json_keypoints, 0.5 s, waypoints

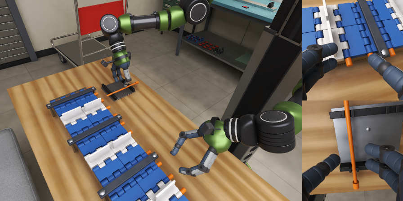R 558 -242 69, 0 0 -100, 27 -96 0, 33, tips 0 -25 145, 12 24 147, -12 25 147. L 535 220 126, 77 -3 -64, -4 -100 0, 40, tips 0 29 146, 12 -28 146, -12 -28 147. Base. Camera 742 414 581, -34 -65 -68, -91 40 7
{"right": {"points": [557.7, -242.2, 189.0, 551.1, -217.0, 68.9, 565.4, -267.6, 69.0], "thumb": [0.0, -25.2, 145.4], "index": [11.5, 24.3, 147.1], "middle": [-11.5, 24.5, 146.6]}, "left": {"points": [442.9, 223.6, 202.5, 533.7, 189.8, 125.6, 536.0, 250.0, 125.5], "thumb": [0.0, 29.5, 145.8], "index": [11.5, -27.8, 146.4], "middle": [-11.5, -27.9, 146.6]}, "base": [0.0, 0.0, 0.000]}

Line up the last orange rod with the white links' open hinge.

{"right": {"points": [556.8, -243.0, 156.1, 552.3, -226.5, 36.1, 562.1, -259.7, 36.1], "thumb": [0.0, -16.5, 145.3], "index": [11.5, 15.0, 146.4], "middle": [-11.5, 14.8, 146.7]}, "left": {"points": [442.5, 223.6, 202.7, 533.4, 189.9, 125.8, 535.7, 250.0, 125.7], "thumb": [0.0, 29.4, 145.9], "index": [11.5, -27.4, 146.2], "middle": [-11.5, -28.0, 146.6]}}
